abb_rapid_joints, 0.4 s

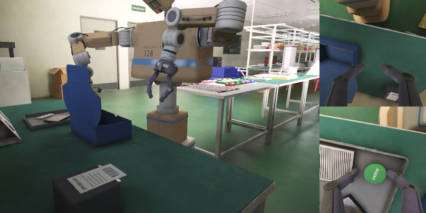R joints 88 62 -121 123 -62 -18 65, 258 -369 822, 0 0 -100, 14 99 0, 66, tips 0 -41 146, 0 41 147. L joints 98 32 -87 130 -83 -7 99, 349 156 993, 24 -18 -96, 3 98 -17, 34, tips 0 25 146, 0 -25 147. Torso joints 532. Base. Camera 1079 651 1159, -81 -53 -23, -55 83 1
T_ROB_R: MoveAbsJ [88.5,62.1,-121.4,122.9,-61.7,-18.5,64.5], vmax, fine, tool0;
T_ROB_R: g_MoveTo 66.2;
T_ROB_R: Set_thumb [0.0,-41.5,145.8];
T_ROB_R: Set_index [0.0,41.3,146.7];
T_ROB_L: MoveAbsJ [97.9,31.7,-87.0,130.4,-83.3,-6.6,98.6], vmax, fine, tool0;
T_ROB_L: g_MoveTo 34.2;
T_ROB_L: Set_thumb [0.0,25.4,145.9];
T_ROB_L: Set_index [0.0,-25.4,146.5];
Set_torso [532.3];
Set_base [0.0,0.0,0.0];

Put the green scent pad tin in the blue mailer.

T_ROB_R: MoveAbsJ [87.9,61.9,-121.4,122.4,-61.2,-18.7,64.3], vmax, fine, tool0;
T_ROB_R: g_MoveTo 34.3;
T_ROB_R: Set_thumb [0.0,-27.0,144.6];
T_ROB_R: Set_index [0.0,22.7,144.5];
T_ROB_L: Set_index [0.0,-25.3,146.6];
